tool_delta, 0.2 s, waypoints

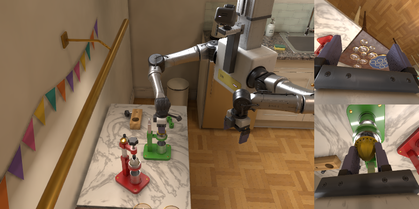R 26 1081 1295, 0 100 0, -6 0 -100, 34. L 341 830 965, 0 100 0, 44 0 -90, 94. Base. Camera 2057, 0 57 82, 100 0 0

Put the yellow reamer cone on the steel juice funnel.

R500502503499500501490 L500500500 B500500500
